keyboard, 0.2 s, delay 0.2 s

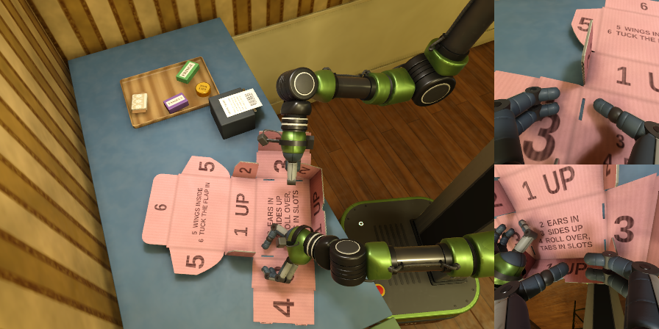R 90 808 453, 3 97 -23, 13 22 97, 20, tips 0 -19 129, 12 18 130, -12 18 130. L 15 907 269, -74 67 -8, -10 1 99, 44, tips 0 31 129, 12 -30 131, -12 -30 131. Base. Camera 921, -3 86 52, 100 3 0

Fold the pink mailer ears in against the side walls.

R> d19 w9 k3 q1
